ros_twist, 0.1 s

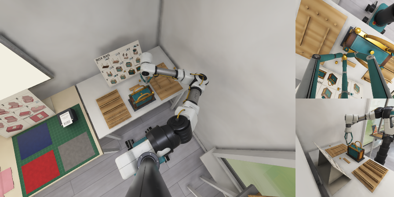R 480 -283 168, 0 1 -100, 1 100 1, 14, tips 0 -14 198, 11 7 198, -12 7 199. Base. Camera 32 -37 1119, 31 -18 -93, -50 -87 0

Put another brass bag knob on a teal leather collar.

twist: {linear: {x: -0.050, y: -0.007, z: -0.011}, angular: {x: 0.00, y: 0.00, z: 0.00}}
gripper: {position: 0.000}
thumb: {thumb_x: 0.000, thumb_y: 0.000, thumb_z: 0.000}
index: {index_x: 0.000, index_y: 0.000, index_z: 0.000}
middle: {middle_x: 0.000, middle_y: 0.000, middle_z: 0.000}
cmd_vel: {linear: {x: 0.000, y: 0.000}, angular: {z: 0.00}}
